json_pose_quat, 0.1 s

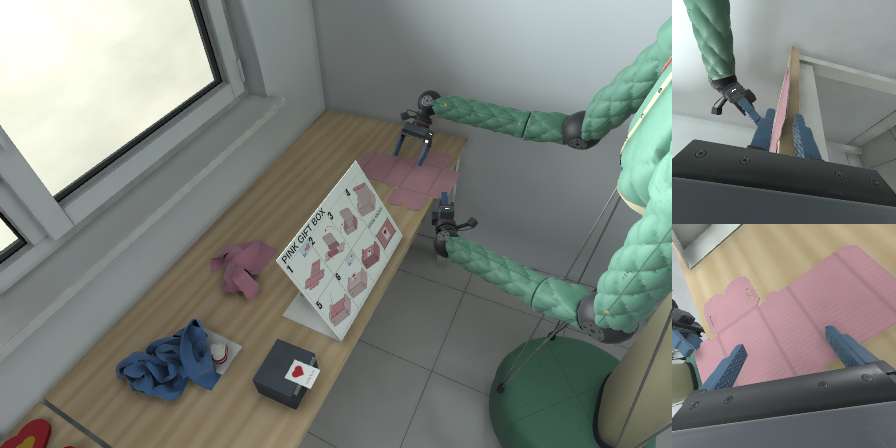R 789 -295 802, 11 63 -77, 94 -32 -12, 110. L 604 -190 752, 42 -91 0, 0 0 -100, 26. Base. Camera 241 924 1802, 43 -57 -70, -85 -52 -10
{"right": {"position": [0.789, -0.295, 0.802], "rotation": [0.244, -0.775, -0.532, -0.238], "gripper": 0.110}, "left": {"position": [0.604, -0.190, 0.752], "rotation": [0.155, -0.152, 0.689, -0.692], "gripper": 0.026}, "base": [0.000, 0.000, 0.000]}

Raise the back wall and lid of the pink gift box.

{"right": {"position": [0.825, -0.331, 0.820], "rotation": [0.297, -0.785, -0.502, -0.209]}, "left": {"position": [0.614, -0.210, 0.752], "rotation": [0.155, -0.153, 0.690, -0.690]}}
